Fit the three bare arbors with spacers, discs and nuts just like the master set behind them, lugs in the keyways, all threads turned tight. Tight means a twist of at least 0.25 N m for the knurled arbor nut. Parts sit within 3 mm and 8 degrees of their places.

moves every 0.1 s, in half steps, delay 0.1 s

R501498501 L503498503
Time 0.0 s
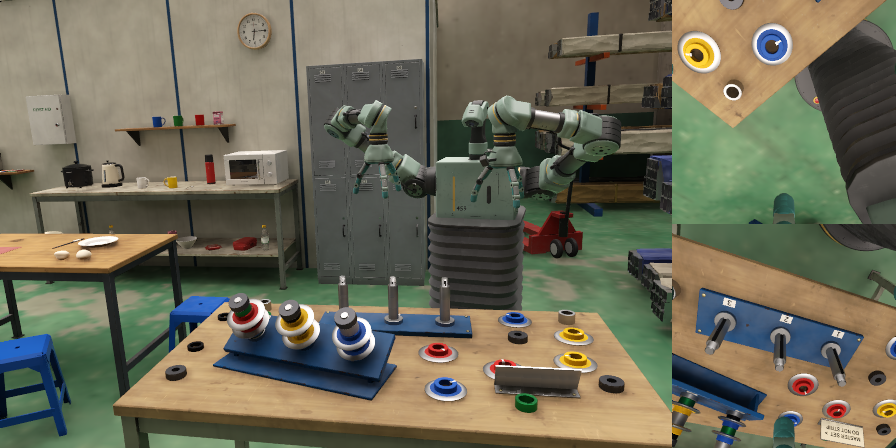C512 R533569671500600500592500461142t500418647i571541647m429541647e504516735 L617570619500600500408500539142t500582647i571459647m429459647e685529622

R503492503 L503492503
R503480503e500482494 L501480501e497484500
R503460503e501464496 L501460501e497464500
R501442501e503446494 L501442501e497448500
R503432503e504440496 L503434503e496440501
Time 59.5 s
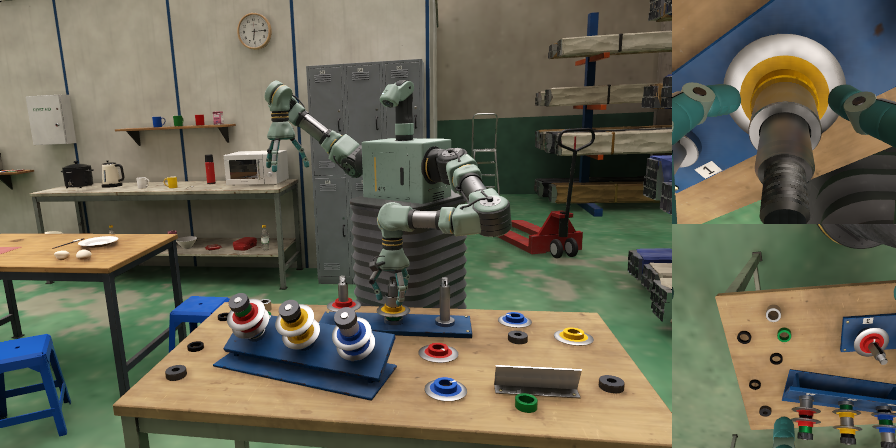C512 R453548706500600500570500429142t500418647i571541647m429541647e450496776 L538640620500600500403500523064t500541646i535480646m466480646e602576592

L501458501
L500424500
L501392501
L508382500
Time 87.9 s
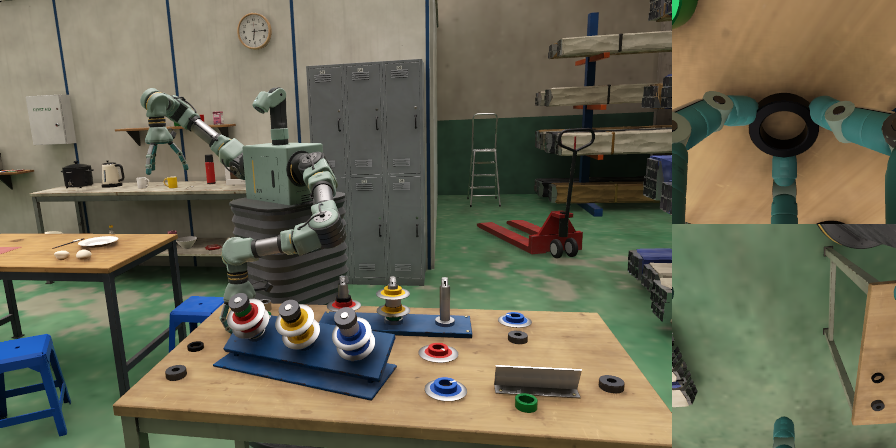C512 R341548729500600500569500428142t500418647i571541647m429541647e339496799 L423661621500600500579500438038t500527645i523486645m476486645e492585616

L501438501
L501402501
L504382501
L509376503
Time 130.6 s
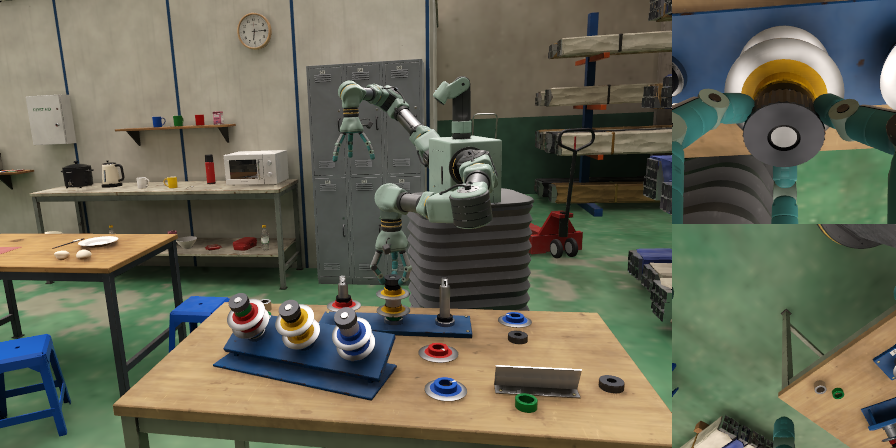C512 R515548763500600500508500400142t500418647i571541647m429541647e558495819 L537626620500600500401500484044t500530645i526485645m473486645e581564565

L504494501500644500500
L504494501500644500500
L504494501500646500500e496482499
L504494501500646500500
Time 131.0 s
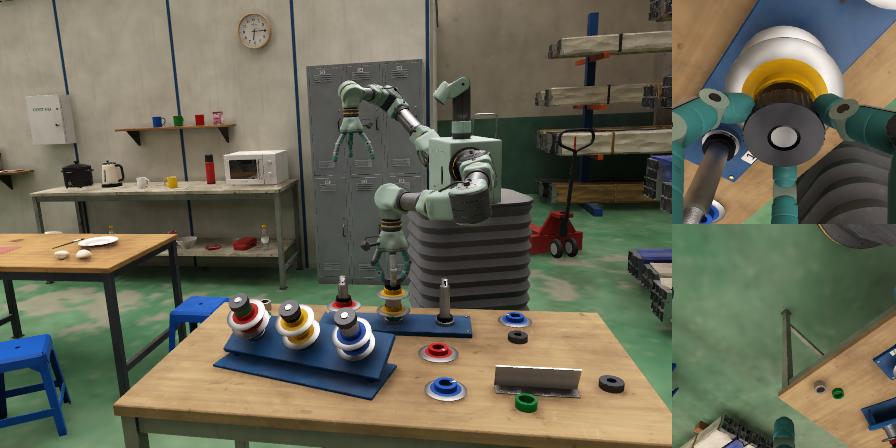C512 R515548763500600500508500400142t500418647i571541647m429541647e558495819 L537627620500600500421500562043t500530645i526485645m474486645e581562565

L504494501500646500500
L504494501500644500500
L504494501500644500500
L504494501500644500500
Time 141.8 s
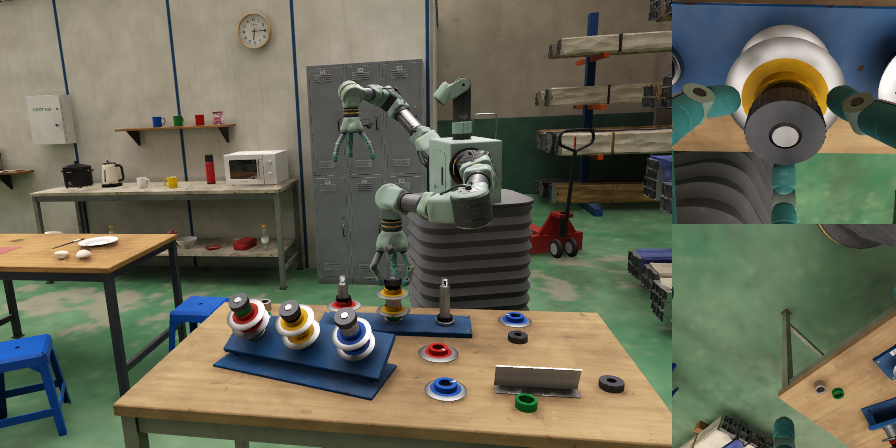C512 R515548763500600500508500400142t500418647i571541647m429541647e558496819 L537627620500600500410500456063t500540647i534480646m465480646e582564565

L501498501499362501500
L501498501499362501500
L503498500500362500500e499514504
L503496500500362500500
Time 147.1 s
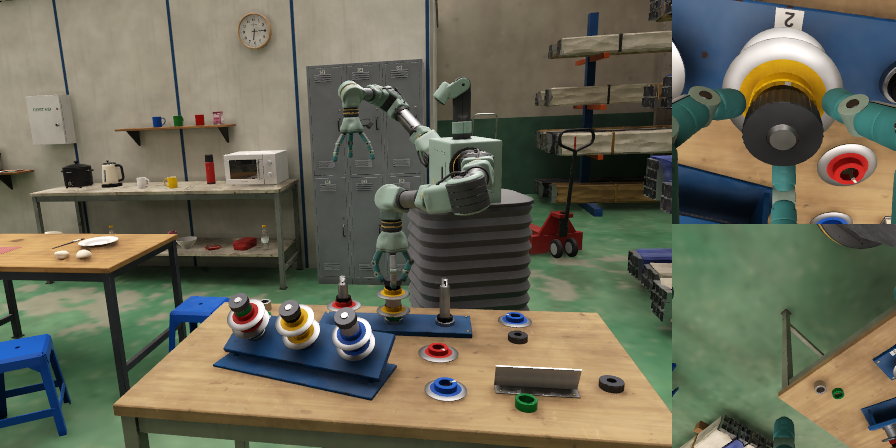C512 R515548763500600500508500400142t500418647i571541647m429541647e558496819 L537627620500600500585500552059t500538646i532481646m467481646e580556565

L501496501501362501500
L501496501500362500500e499510501
L501496501500362500500
L501498501500362500500
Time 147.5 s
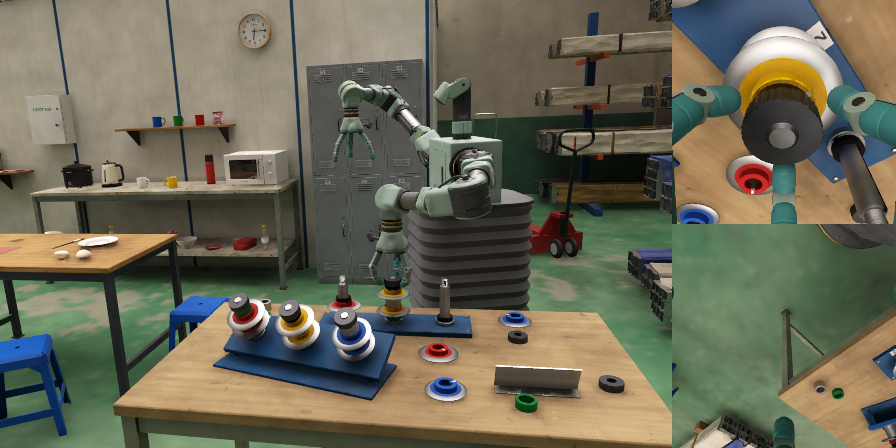C512 R515548763500600500508500400142t500418647i571541647m429541647e558496819 L537627620500600500523500597063t500540646i534480646m466480646e580559565

L501498501499362501500
L501498501499362501500
L503498500500364500500
L503498500500364500500e499510501
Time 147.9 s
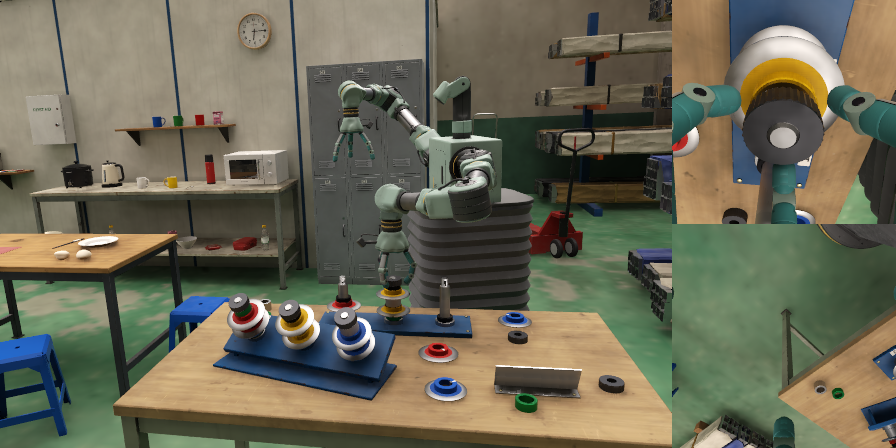C512 R515548763500600500508500400142t500418647i571541647m429541647e558495819 L537627620500600500448500585063t500540646i534480646m466480646e581561565

L503498500500362500500
L501498501499362501500
L501498501499362501500
L501498501500362500500
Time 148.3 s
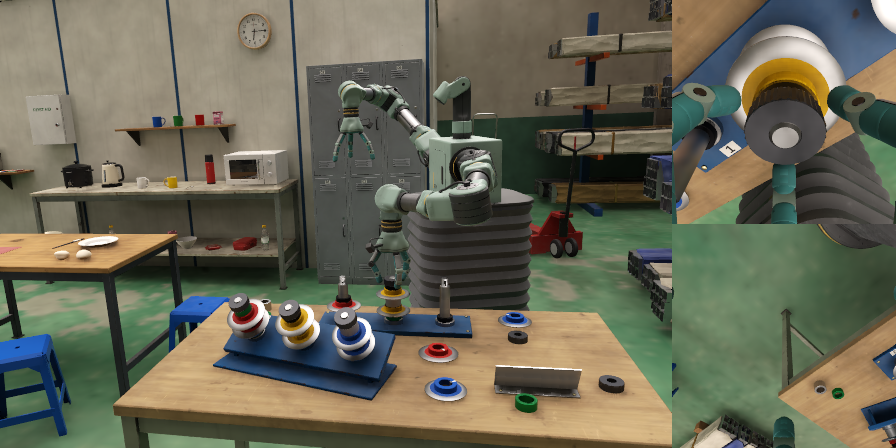C512 R515548763500600500508500400142t500418647i571541647m429541647e558496819 L537627620500600500403500524063t500540646i534480646m466480646e581563565

L501496501501362501500
L501496501501362501500
L503498500500362500500
L504498501500362500500e497512503
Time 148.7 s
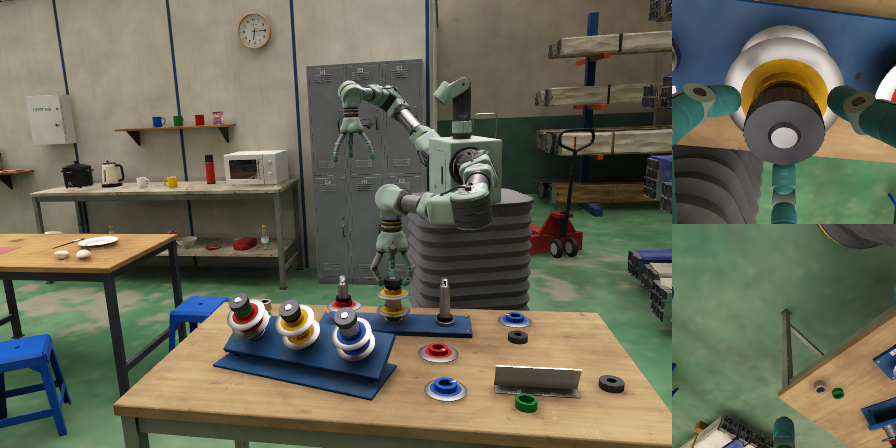C512 R515548763500600500508500400142t500418647i571541647m429541647e558496819 L537627620500600500415500448063t500540646i534480646m466480646e582565565

L501498501500362500500
L501498501500364500500
L501498501500364500500
L503498500500362500500
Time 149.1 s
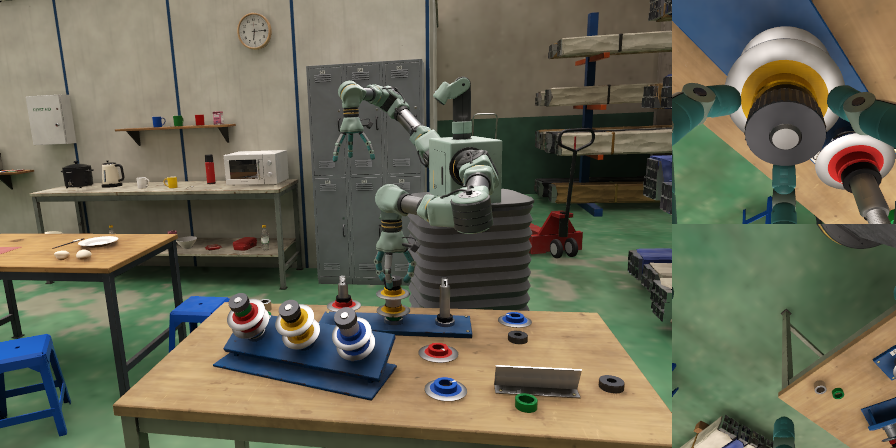C512 R515548763500600500508500400142t500418647i571541647m429541647e558496819 L537627620500600500476500403063t500540646i534480646m466480646e582568565

L503498500500364500500
L503498500500374500500
L501498501500394500500t500497500i497502500m503502500
L503498503500442500500t500489500i490506500m510506500
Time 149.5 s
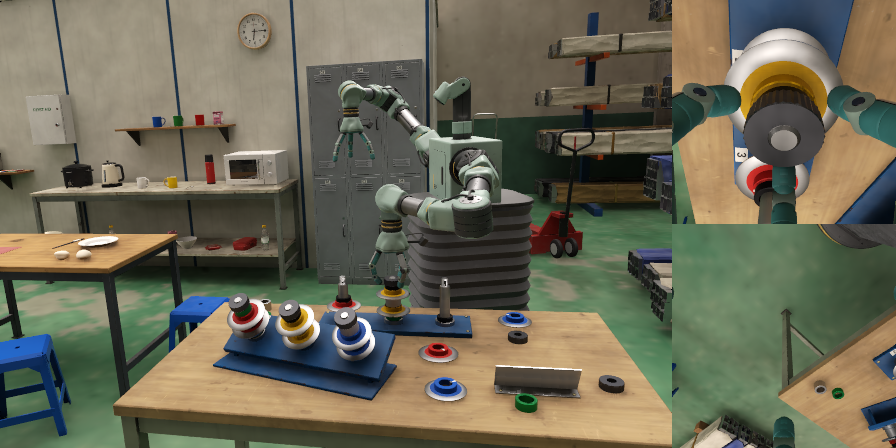C512 R515548763500600500508500400142t500418647i571541647m429541647e558496819 L537627620500600500550500414063t500540646i534480646m466480646e582571566

L503496503500496500500
L501496501499556501500t500497500i496502499m504502499
L501496501500600500500t500490497i486508495m515508494
L501498501500626500500t500480492i475515487m528515486
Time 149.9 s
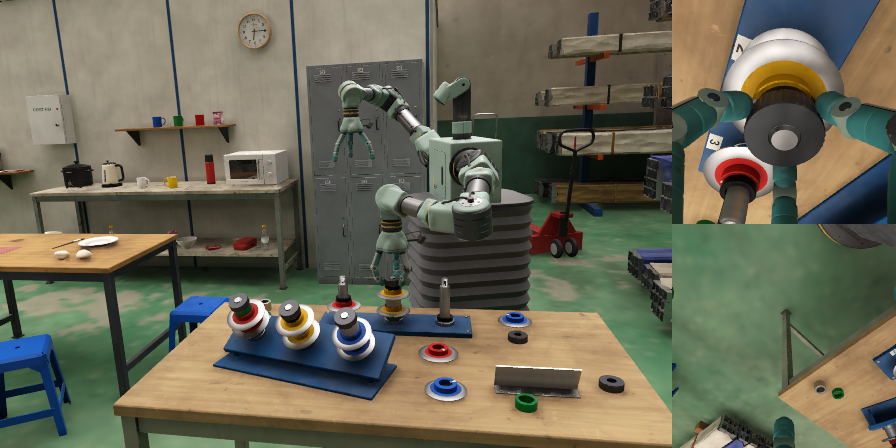C512 R515548763500600500508500400142t500418647i571541647m429541647e558496819 L537627620500600500563500422048t500532647i527484647m471484647e582572566

L503496500500636500500t500474488i469519482m533518481
L503496500500638500500
L504496501500638500500
L503496503500638500500e494478497
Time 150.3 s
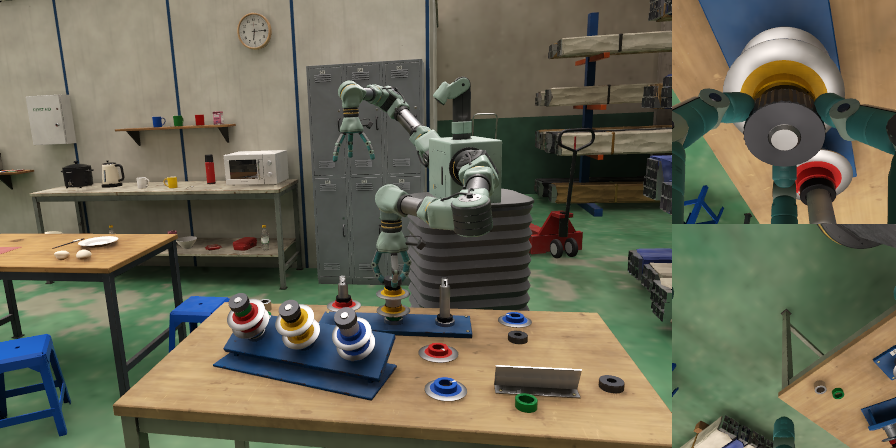C512 R515548763500600500508500400142t500418647i571541647m429541647e558496819 L537627620500600500494500400044t500530645i526485646m473485646e582569566

L503496503500638500500
L503496503500640500500
L503494503500640500500
L503494503500640500500
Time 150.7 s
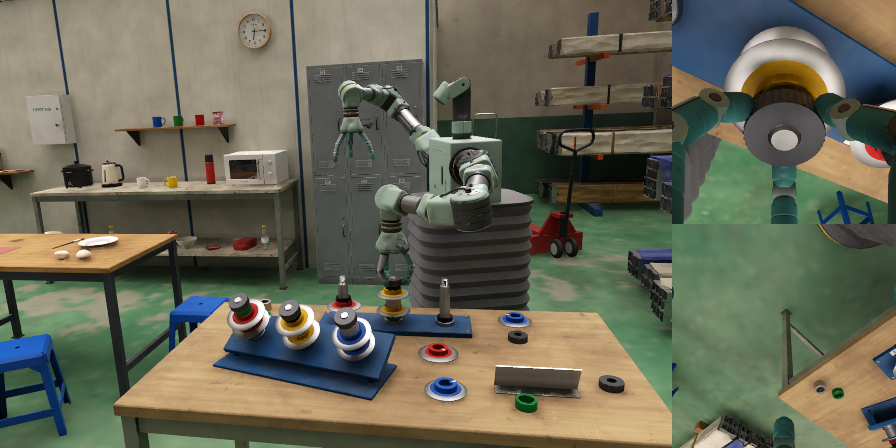C512 R515548763500600500508500400142t500418647i571541647m429541647e558496819 L537627620500600500425500433044t500530645i526485646m474485646e582566565

L503494503500638500500
L503494503500638500500
L504494501500638500500
L504494501500640500500
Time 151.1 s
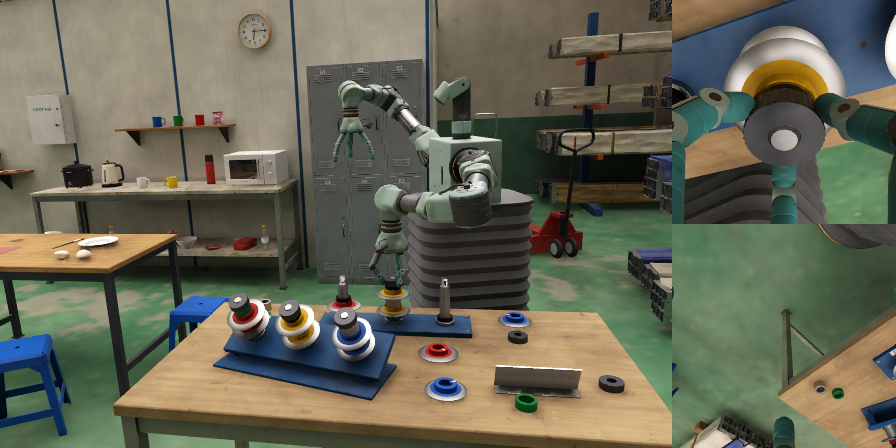C512 R515548763500600500508500400142t500418647i571541647m429541647e558496819 L537627620500600500400500506044t500530645i526486646m474485646e581563565

L503494503500640500500
L503494503500640500500
L503494503500638500500e493478499
L503494503500638500500
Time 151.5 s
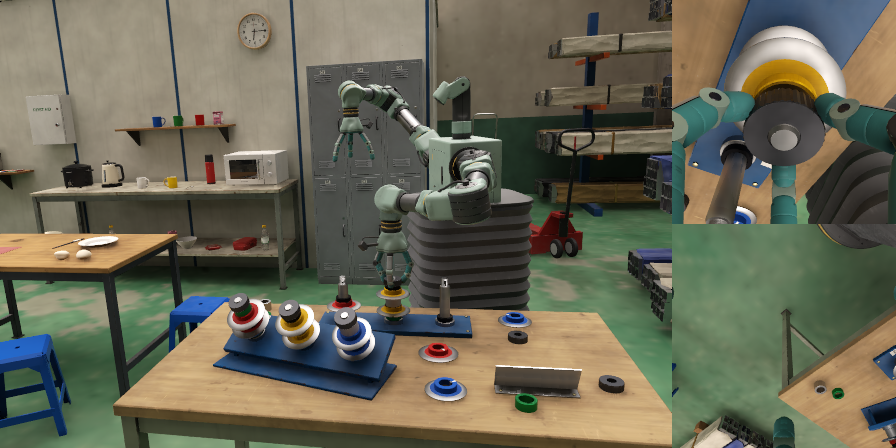C512 R515548763500600500508500400142t500418647i571541647m429541647e558496819 L537627620500600500434500576044t500530645i526486646m474485646e581561565

L504494501500638500500
L504494501500640500500i469517482m530519482
L504494501500640500500
L504494501500640500500
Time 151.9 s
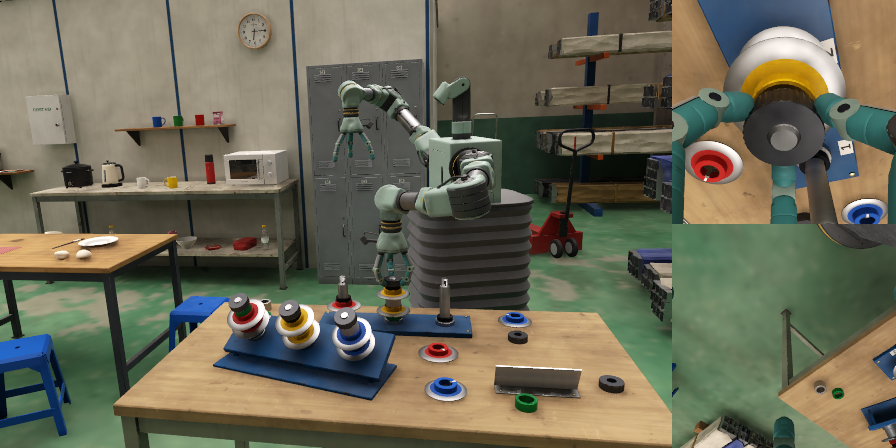C512 R515548763500600500508500400142t500418647i571541647m429541647e558496819 L537627620500600500507500600044t500530645i526485646m474485646e580558565

L504494501500638500500
L504494501500640500500
L504494501499640499500i471520482m533516482
R504498501 L506494500499640499500i473522482m535514481
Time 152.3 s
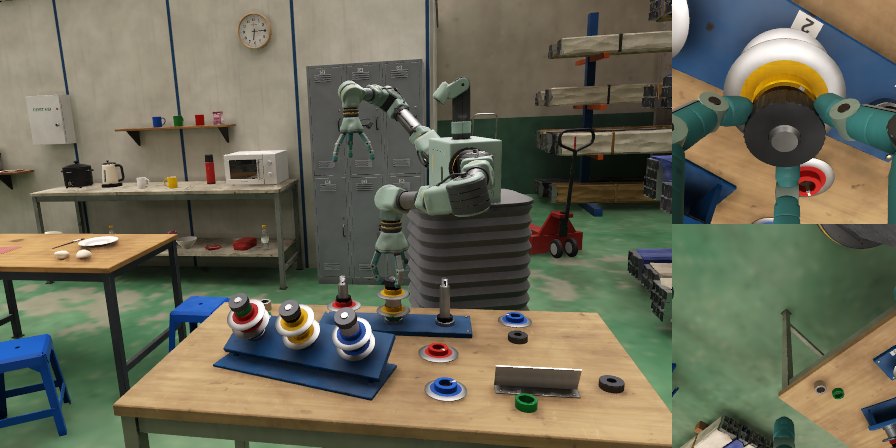C512 R515549763500600500508500400142t500418647i571541647m429541647e558496819 L537627620500600500576500566044t500530645i524483645m471488646e580557565

L503494500500634500500i476527482m537510481
L501494501500598500500i479533482m538503483
Lt500478490i482536483m538497484
L502494507500524500500t500479491i485539483m533492487
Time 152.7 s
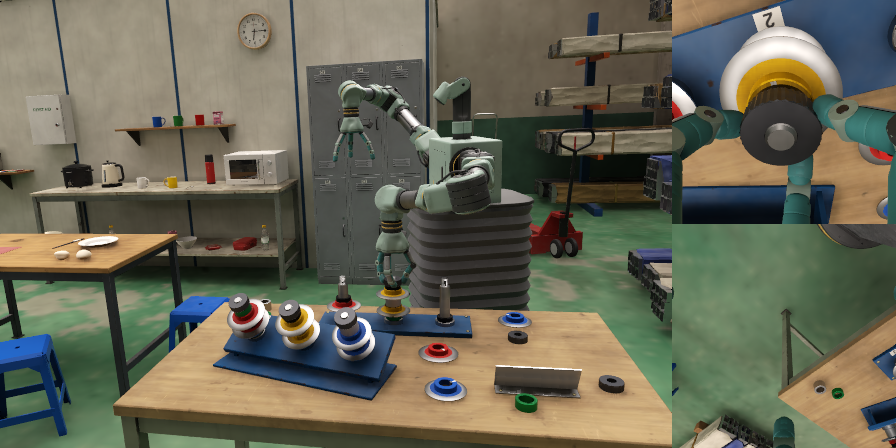C512 R515548763500600500508500400142t500418647i571541647m429541647e558496819 L537628619500600500600500500043t500529645i518473644m472499644e580555565

Lt500480492i487541484m531489489
Lt500481492i489542484m530486490
Lt499481492i490541485m530484491
L503492508t500490497i489521493m516495497
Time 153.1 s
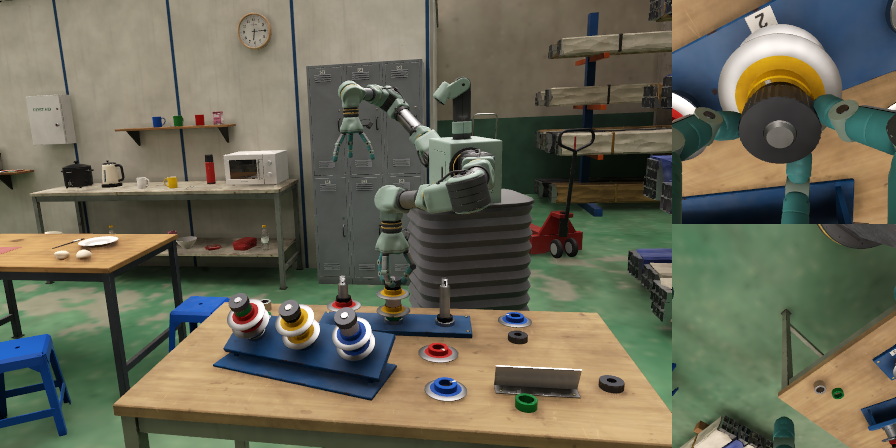C512 R515549763500600500508500400142t500418647i571541647m429541647e558496819 L537627619500600500600500491042t500529645i518473645m474497644e580555565

Lt500499500i499500500m500504500
L503492508500502500500t500501500i501499500m499503499
Lt500502500i503498500m499503499
Lt500503499i504498500m499501498
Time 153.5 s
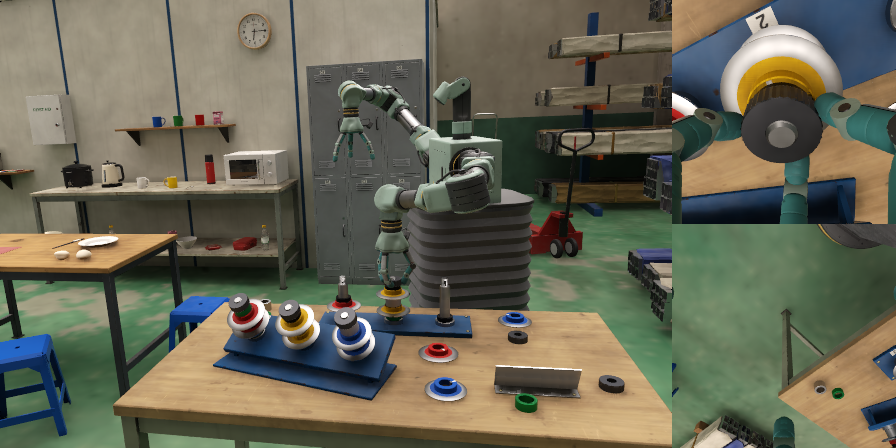C512 R515548763500600500508500400142t500418647i571541647m429541647e558496819 L537627619500600500600500490047t500531646i518472645m470495646e579555565

Lt500508500i510499501m494494500
Lt500509501i512504502m494488501
Lt500506501i511505501m493486501
Li508506501m498489501
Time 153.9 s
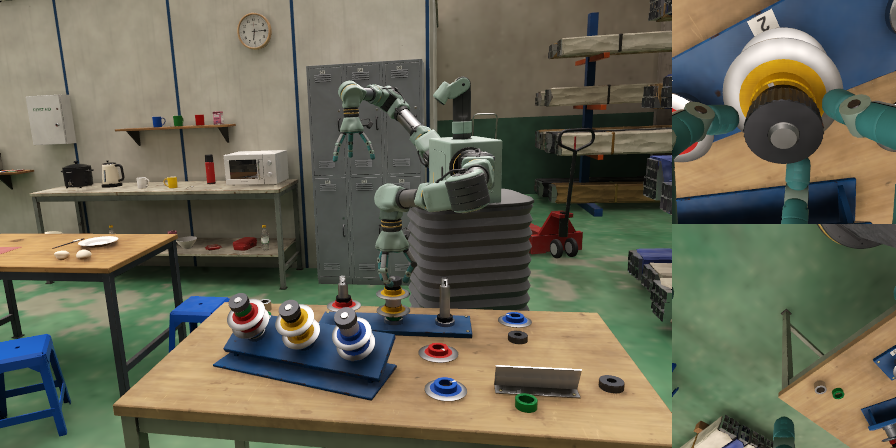C512 R515548763500600500508500400142t500418647i571541647m429541647e558496819 L537627620500600500600500490059t500538645i527472646m465491645e579555565

Li505504500m501494500
L503498500i503503500
L503498497m501499500
hold
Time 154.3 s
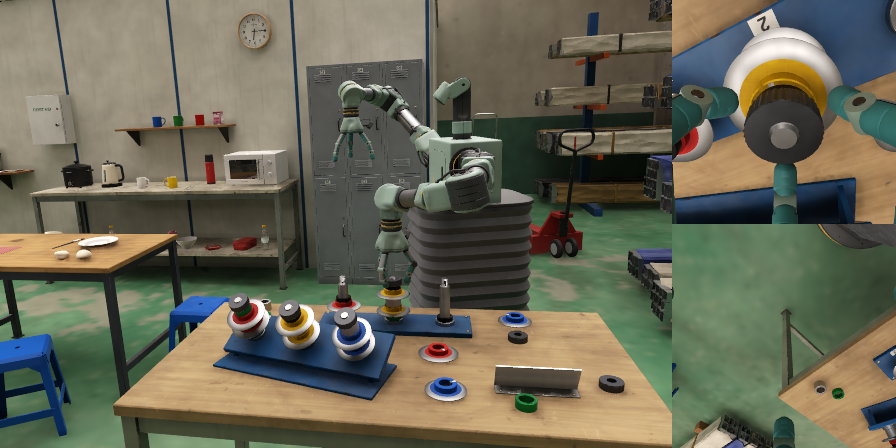C512 R515549763500600500508500400142t500418647i571541647m429541647e558496819 L537627620500600500600500490065t500540646i535478646m464480646e579555565

hold
hold
hold
L501472501500494500500
L503450500500486500500
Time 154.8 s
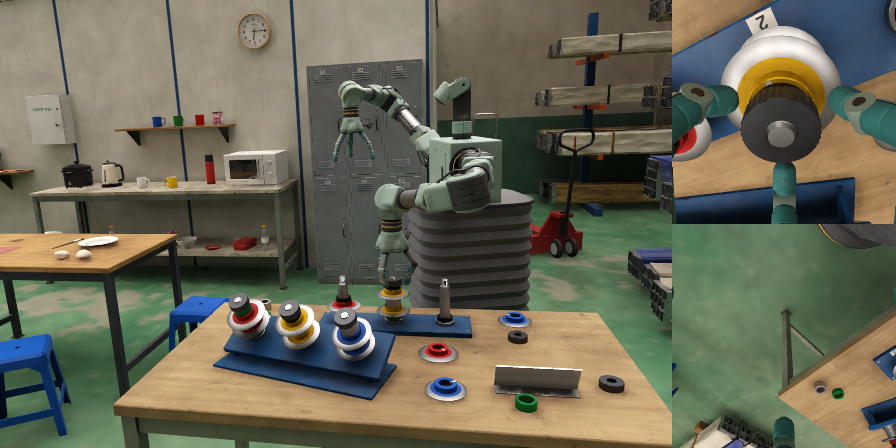C512 R515549763500600500508500400142t500418647i571541647m429541647e558496819 L537627619500600500600500490066t500540646i535479646m464480646e580555565

L507434490500470500500
L515438476500458500500
L529458450499448501500
L542484424500444500500
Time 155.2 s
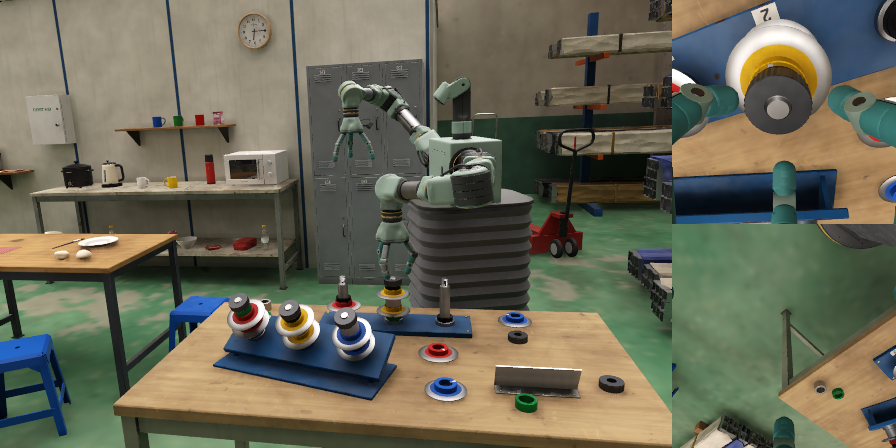C512 R515549763500600500508500400142t500418647i571541647m429541647e558496819 L538618618500600500600500504066t500540646i535479646m464480646e583552564

L555512400500442500500
L561538384500442500500
L563564383500442500500
L560586386499444501500
